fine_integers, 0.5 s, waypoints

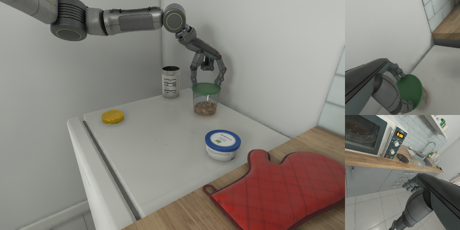R 688 -494 243, 0 0 -100, 100 0 0, 114, tips 18 -13 147, 25 124 148, 5 125 149, -15 125 145, -33 123 122. L 617 742 123, 1 1 -100, -90 -43 -1, 70, tips 18 -13 148, 28 -101 149, 7 -99 149, -12 -48 78, -25 -47 70. Camera 661 -26 391, -19 86 -47, 98 22 -1
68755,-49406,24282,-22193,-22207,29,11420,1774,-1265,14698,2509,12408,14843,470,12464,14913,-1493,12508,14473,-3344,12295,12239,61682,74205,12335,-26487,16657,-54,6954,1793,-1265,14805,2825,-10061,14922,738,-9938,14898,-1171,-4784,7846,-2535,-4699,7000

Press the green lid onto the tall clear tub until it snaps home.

68727,-49470,24269,-22189,-22187,36,11420,1773,-1264,14699,2510,12406,14843,469,12464,14914,-1494,12507,14473,-3344,12294,12240,61952,74261,10836,-26484,16654,-54,7384,1770,-1019,14794,2823,-10103,14869,729,-10188,14869,-1171,-4782,7798,-2528,-4596,7043
